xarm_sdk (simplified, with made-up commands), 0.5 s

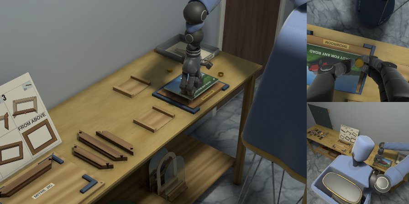R 561 -100 70, -1 0 -100, -19 98 0, 13, tips 0 -18 176, 15 18 178, -15 19 177. Base. Camera -494 1402 1253, 53 -63 -56, -76 -65 0
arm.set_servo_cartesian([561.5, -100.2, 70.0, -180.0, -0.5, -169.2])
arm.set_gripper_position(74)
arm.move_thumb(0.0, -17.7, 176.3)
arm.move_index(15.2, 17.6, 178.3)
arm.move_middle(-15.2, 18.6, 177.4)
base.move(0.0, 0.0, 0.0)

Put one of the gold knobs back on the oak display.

arm.set_servo_cartesian([557.0, -99.1, 69.6, -179.7, -0.4, -224.3])
arm.set_gripper_position(0)
arm.move_thumb(0.0, -3.9, 170.7)
arm.move_index(15.2, 6.9, 174.8)
arm.move_middle(-15.2, 7.7, 173.5)
base.move(-0.1, 0.0, 0.0)
